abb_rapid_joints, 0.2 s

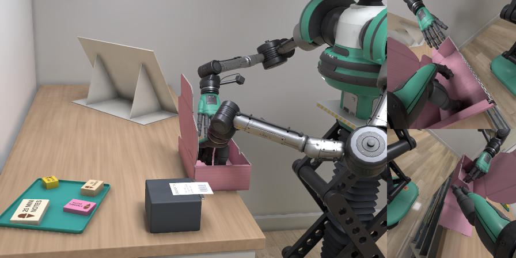R joints 25 59 -39 110 87 -65 -52, 381 -190 892, -1 -3 -100, 14 99 -3, 30, tips 56 104 74, 27 144 96, 4 154 102, -17 145 97, -40 123 85. L joints 33 30 -39 93 72 -77 -56, 435 71 877, 0 0 -100, 2 100 0, 67, tips 15 -6 125, 24 -87 125, 6 -89 125, -10 -40 66, -21 -39 60. Torso joints 334. Base. Camera 752 1238 1403, -20 -93 -31, -98 19 5
T_ROB_R: MoveAbsJ [25.0,59.5,-38.8,110.1,86.6,-65.2,-52.0], vmax, fine, tool0;
T_ROB_R: g_MoveTo 29.9;
T_ROB_R: Set_thumb [56.0,104.1,74.0];
T_ROB_R: Set_index [27.0,144.1,96.1];
T_ROB_R: Set_middle [3.9,153.8,101.7];
T_ROB_R: Set_ring [-17.2,145.2,96.9];
T_ROB_R: Set_little [-39.9,122.6,85.1];
T_ROB_L: MoveAbsJ [32.9,30.0,-39.4,93.0,72.1,-77.3,-56.4], vmax, fine, tool0;
T_ROB_L: g_MoveTo 67.3;
T_ROB_L: Set_thumb [14.8,-6.0,124.8];
T_ROB_L: Set_index [24.2,-87.3,125.4];
T_ROB_L: Set_middle [6.3,-89.2,125.3];
T_ROB_L: Set_ring [-9.7,-40.4,66.1];
T_ROB_L: Set_little [-21.2,-39.1,59.6];
Set_torso [334.3];
Set_base [0.0,0.0,0.0];

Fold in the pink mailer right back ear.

T_ROB_R: MoveAbsJ [20.8,62.6,-33.8,101.6,98.0,-63.2,-65.3], vmax, fine, tool0;
T_ROB_R: g_MoveTo 29.7;
T_ROB_R: Set_thumb [56.0,104.4,74.1];
T_ROB_R: Set_index [26.6,143.3,96.9];
T_ROB_R: Set_middle [3.3,154.1,101.4];
T_ROB_R: Set_ring [-17.5,144.4,97.6];
T_ROB_R: Set_little [-40.0,122.7,84.7];
T_ROB_L: MoveAbsJ [32.3,29.7,-39.9,91.4,71.9,-76.9,-57.0], vmax, fine, tool0;
T_ROB_L: g_MoveTo 68.2;
T_ROB_L: Set_thumb [16.8,-8.0,124.8];
T_ROB_L: Set_index [23.2,-85.3,125.4];
T_ROB_L: Set_middle [6.3,-91.2,126.3];
T_ROB_L: Set_ring [-9.7,-40.4,65.9];
T_ROB_L: Set_little [-20.5,-38.2,58.9];
Set_base [0.0,0.1,0.0];
